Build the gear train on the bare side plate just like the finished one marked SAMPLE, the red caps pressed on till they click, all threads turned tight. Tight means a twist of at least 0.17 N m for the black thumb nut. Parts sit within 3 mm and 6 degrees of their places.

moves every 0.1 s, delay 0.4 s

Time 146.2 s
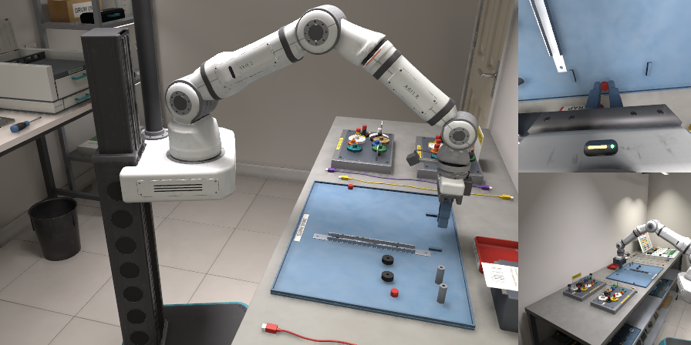C525 R611639489500600500528500596014e536533523

R490496553
R490498554
R490500554
R491500553
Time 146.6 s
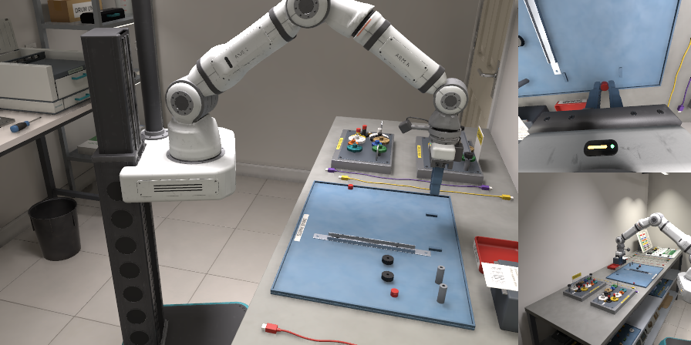C525 R608628507500600499528501596014e531521534

R491500553
R490499554
R490499554
R491500553
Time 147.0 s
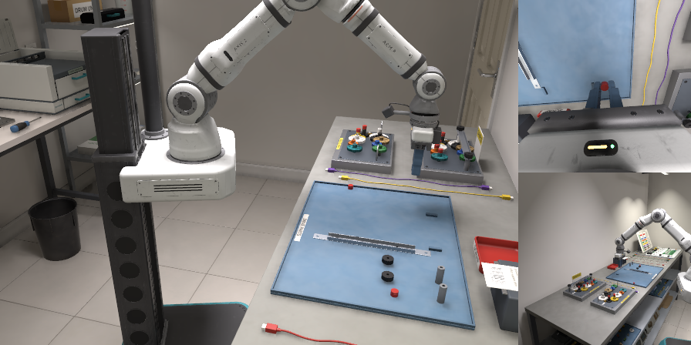C525 R604627530500600499528501596014e528515545

R490500553
R490500554
R491499554
R491499554
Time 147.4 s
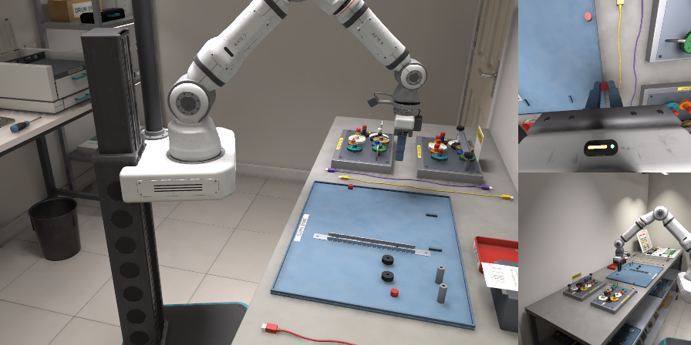C525 R599627554500600500528500596014e525512557

R490500553
R490500553
R491500553
R491500553
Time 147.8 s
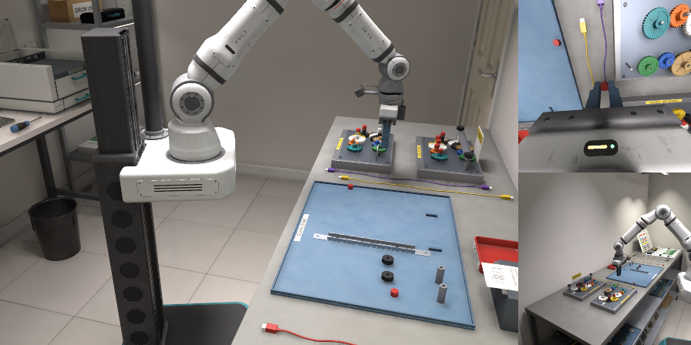C525 R595627577500600500528500596014e523511568

R491500553
R491501551
R493506541
R495511530
